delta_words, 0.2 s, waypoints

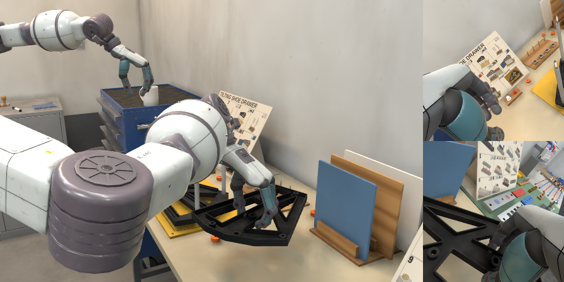R 88 418 767, 0 100 0, 73 0 -68, 36, tips 21 30 153, 33 85 155, 9 87 155. L -276 223 1345, 0 100 0, -98 -1 -18, 21, tips 21 -37 153, 34 -79 155, 9 -79 154. Base. Camera 547, 0 30 96, 100 1 0

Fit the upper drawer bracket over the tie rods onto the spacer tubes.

R left 14 up 105 away 18 ccw 17 close 14t504539486i498479493m499480492 L up 1 cw 1 tipright 1 open 1t500500500i500499500m500500500 B499500500
